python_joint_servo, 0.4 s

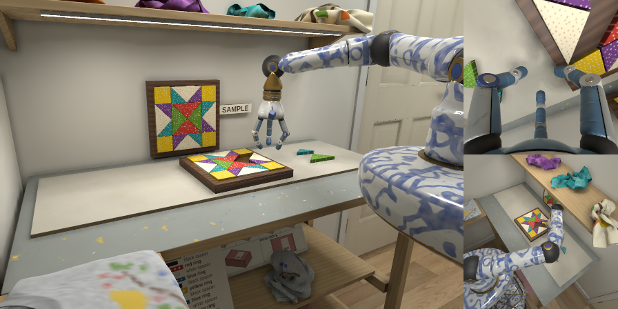R joints 30 80 77 81 -78 78 22, 605 83 66, 1 0 -100, 89 46 1, 51, tips 0 -34 146, 29 16 147, -29 16 147. Torso joints 545. Base. Camera -238 679 339, 84 -45 -29, -47 -88 2
arm.servo_j([0.522, 1.398, 1.338, 1.421, -1.368, 1.361, 0.385])
arm.gripper.move(0.051)
arm.move_thumb(0.000, -0.034, 0.146)
arm.move_index(0.029, 0.016, 0.147)
arm.move_middle(-0.029, 0.016, 0.147)
torso.move(0.545)
base.move(0.000, 0.000, 0.000)

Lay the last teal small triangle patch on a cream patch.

arm.servo_j([0.713, 1.386, 1.316, 1.401, -1.346, 1.351, 0.588])
arm.move_middle(-0.028, 0.016, 0.147)
